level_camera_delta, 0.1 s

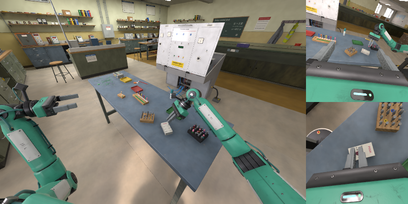R 102 462 453, -58 81 -10, -17 0 99, 8. L -370 275 394, 86 7 51, 51 -14 -85, 110. Camera 565, 0 58 81, 100 0 0

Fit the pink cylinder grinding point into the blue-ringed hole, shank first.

R480481514500512501493 L500500500500500500500
